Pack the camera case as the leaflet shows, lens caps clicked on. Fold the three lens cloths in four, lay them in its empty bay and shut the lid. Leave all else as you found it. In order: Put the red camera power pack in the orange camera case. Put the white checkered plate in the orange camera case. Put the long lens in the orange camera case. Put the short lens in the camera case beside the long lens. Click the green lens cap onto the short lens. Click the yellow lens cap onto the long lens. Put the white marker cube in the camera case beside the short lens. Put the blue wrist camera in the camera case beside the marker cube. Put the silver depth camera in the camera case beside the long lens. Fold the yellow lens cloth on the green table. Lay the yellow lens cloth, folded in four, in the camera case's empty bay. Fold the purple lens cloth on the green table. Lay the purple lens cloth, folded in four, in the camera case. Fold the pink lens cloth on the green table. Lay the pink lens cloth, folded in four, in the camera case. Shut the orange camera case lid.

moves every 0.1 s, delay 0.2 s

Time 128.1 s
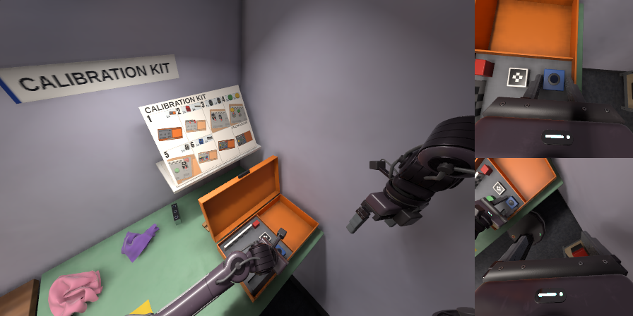C539 R590607306500600500599500515110e616516239 L540674314545581537563501422048e438627248 E491539

L497475497
L494476497500499500500
L484483492500497500500
L472491487500495500500
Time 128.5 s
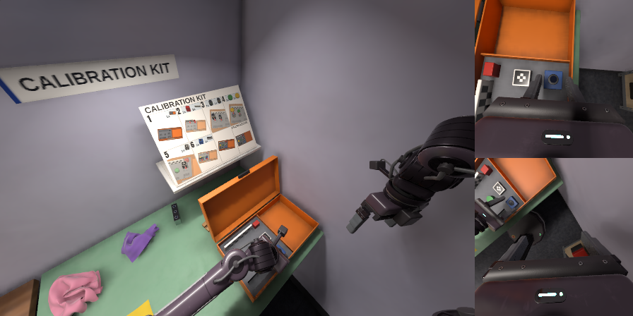C539 R590607306500600500599500514110e616516239 L539667314545581537563501422048e438628246 E491539

L467493485500493499500
L466493485500493499500
L467493484500493500500
L467493485500493500500
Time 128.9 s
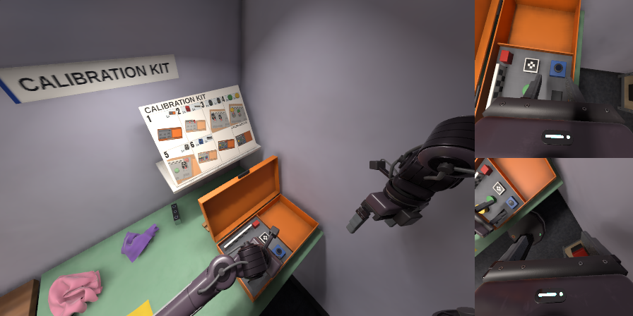C539 R590607306500600500599500514110e616516239 L529662309542581540569500427048e430628240 E491539

L467494485500493499500
L466495486500493499500
L464497492500492500500
L462500501500490501500
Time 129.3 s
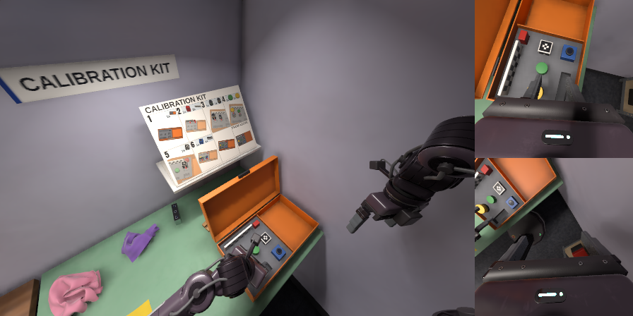C539 R591607306500600500599500515110e617516239 L515659303539581544576500435048e417626233 E491539

L460502504500489501500
L460501505500489500500e476487489
L461501504500490500500
L460501504500490500500
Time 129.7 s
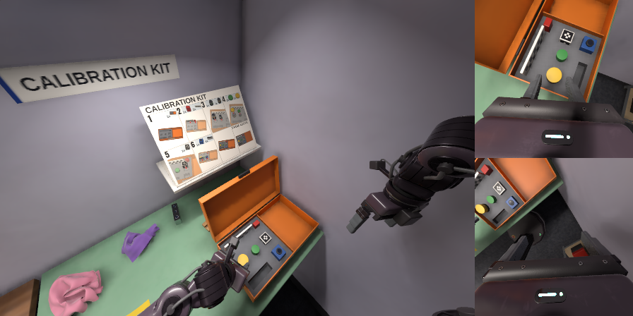C539 R591607306500600500599500515110e617516240 L498659303532581549584500446048e405621227 E491539

L460502503500490500500
L460502503500489500500
L460501504500489500500
L461501506500489501500
